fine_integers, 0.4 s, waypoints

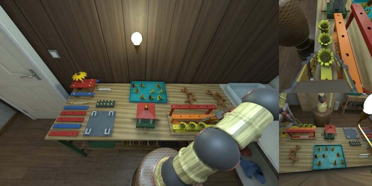R 212 -455 127, 22 52 -83, 93 -36 2, 57. Base. Camera 47 156 927, 63 -23 -74, -35 -94 0
21212,-45492,12678,-22478,-15502,-7075,5673,0,0,0

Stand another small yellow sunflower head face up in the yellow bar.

21202,-45547,12624,-22487,-15509,-7082,7173,-2,-18,1
